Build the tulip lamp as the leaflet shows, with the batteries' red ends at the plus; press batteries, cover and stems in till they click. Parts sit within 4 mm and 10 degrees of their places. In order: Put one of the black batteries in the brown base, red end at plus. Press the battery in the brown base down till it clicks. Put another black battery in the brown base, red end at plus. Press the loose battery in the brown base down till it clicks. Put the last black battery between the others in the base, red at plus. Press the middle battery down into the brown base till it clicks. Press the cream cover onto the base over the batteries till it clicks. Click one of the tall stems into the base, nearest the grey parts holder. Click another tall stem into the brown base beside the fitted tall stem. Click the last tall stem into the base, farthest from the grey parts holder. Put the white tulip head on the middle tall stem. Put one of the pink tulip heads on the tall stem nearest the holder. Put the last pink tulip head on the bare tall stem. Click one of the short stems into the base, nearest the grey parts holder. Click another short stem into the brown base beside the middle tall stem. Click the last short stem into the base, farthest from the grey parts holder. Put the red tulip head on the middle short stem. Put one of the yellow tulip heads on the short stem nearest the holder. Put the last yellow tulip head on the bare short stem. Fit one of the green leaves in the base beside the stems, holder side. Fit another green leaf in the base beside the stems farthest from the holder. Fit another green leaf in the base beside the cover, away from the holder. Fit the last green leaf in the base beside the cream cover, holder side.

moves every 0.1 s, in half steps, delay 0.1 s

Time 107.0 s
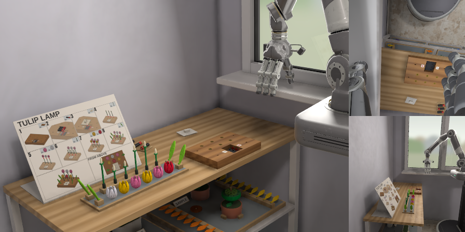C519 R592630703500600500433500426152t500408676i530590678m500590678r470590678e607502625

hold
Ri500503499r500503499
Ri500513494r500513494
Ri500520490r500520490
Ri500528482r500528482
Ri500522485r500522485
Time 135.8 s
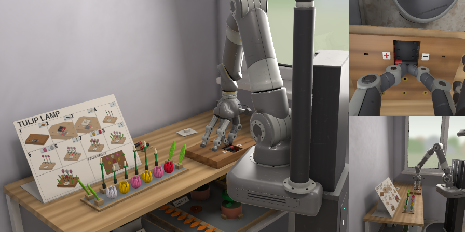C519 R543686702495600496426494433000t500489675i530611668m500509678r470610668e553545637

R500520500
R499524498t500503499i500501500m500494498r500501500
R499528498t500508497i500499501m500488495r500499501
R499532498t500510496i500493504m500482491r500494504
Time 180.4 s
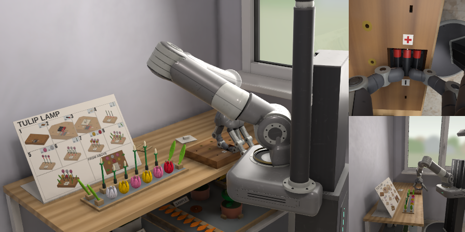C519 R542693695500600500567500426007t500483657i530618663m500513660r470620661e488583623

Ri500493505r500492506
Ri500494504r500492505
R500500500500500497500i500494504r500492505
R500500500506500491500i500495503r500492505
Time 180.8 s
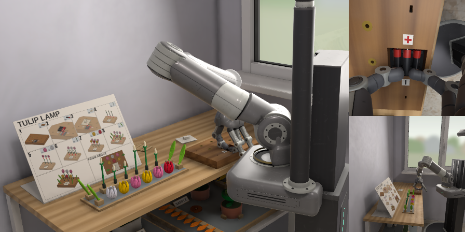C519 R542693695500600500567500426007t500483658i530609670m500513660r470609669e488584623

R499498498514500485500i500495503r500492505
R499498498517500480500r500492504
R499498498516500481500i500496502
R500498500510500490500r500496502
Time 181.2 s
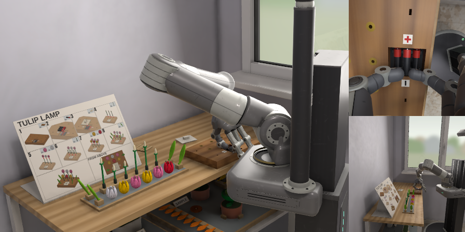C519 R542693695513598511567499426007t500483658i530604673m500513660r470599674e481593610

Ri500497501r500495502
R502502503i500497501
R501504502i500496502
R501506502i500495502
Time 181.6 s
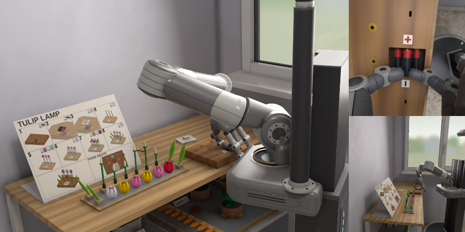C519 R542693695514598513567500426007t500483658i530599674m500513660r470595676e481594608

R500504500
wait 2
Rt500502499m500497498
Rt500500501m500499500
Rt500498500m500502500
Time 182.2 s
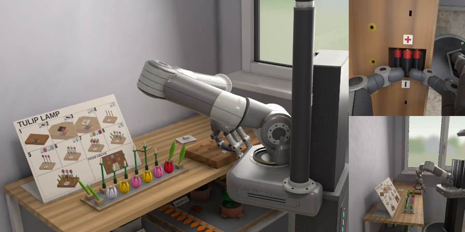C519 R542693695514598513567500426007t500483657i530595676m500513660r470595676e480594608

Rt500497500m500503500
Rt500495500m500505500
R500502500
Rt500496501m500504501
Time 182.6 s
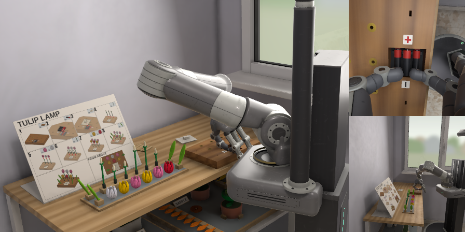C519 R542693695514598513567500426013t500480657i530595676m500516659r470595676e480594609

Rt500496501m500504501
Rt500496501
Rm500504501
R500498500
R500490500t500497502
R500476500t500499501i500503499m500502501r500502499
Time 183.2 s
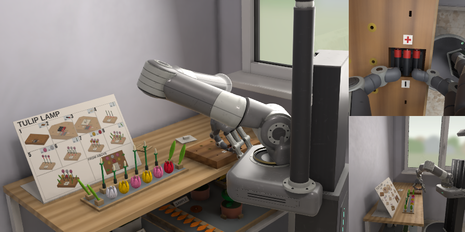C519 R542692695514598513567500426020t500476658i530595676m500520660r470595676e481593608

R500458500t500502500i500515492m500499500r500515492
R500452500i500517491r500517491
R500458500i500516490r500517490
R500474500i500515489r500515489
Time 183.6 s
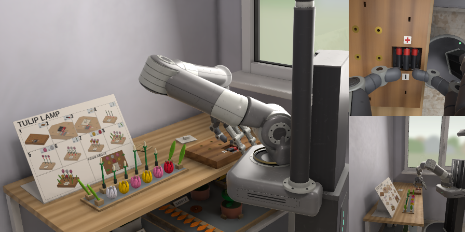C519 R542683695514598513567500426018t500478658i530611668m500519660r470610668e483589605

R500490500t500501500i500512490r500513490
Ri500509492r500510492
Ri500505496
Ri500503498
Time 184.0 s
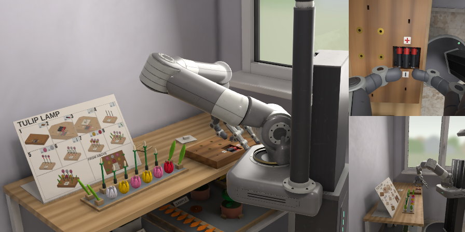C519 R542682695514598513567500426017t500478658i530623658m500519660r470623658e483588605

Rt500498503m500503502
Rt500483515m500517513
Rt500459522m500544521
Rt500441517m500558516r500501499
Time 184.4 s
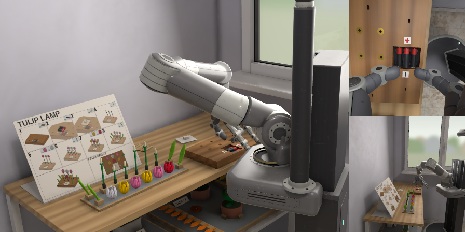C519 R542682695514598513567500426035t500471666i530625657m500529669r470624657e483588605

Rt500447506m500552504
Rt500463497m500532497
Rt500481495
hold
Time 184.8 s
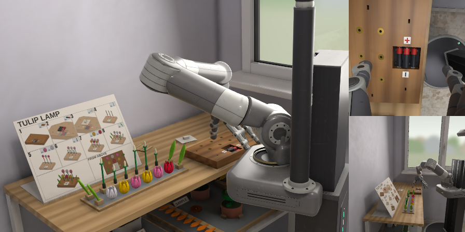C519 R542682695514598513567500426152t500413678i530625657m500588679r470625657e483588605

hold
Rt500507499m500492500
Rt500511500m500488500
Rt500510499m500489499
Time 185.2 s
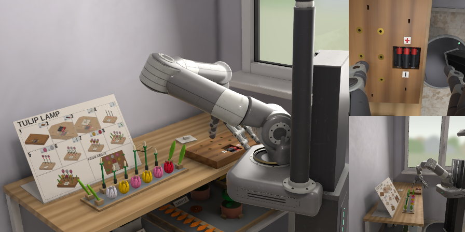C519 R542682695514598513567500426144t500415677i530625657m500583679r470625657e483588605

Rt500509499m500490499
Rt500507499m500489499
Rt500507500m500488500
Rt500507500m500487500
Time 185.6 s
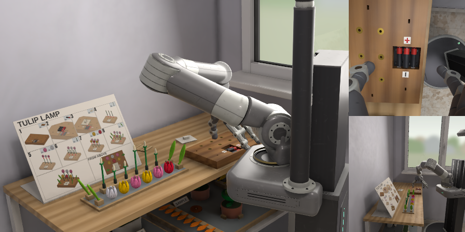C519 R542682695514598513567500426121t500424676i530625657m500569678r470625657e483588605

Rt500507500m500487501
Rt500507499m500487500
Rt500508499m500488500
Rt500508500m500488500
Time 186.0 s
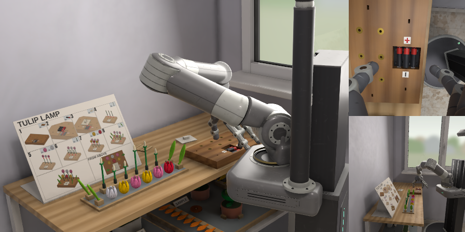C519 R542682695514598513567500426101t500431676i530625657m500555678r470625657e483588605

Rt500509500m500488500
Rt500510500m500488500
Rt500510500m500488500
Rt500510500m500488500
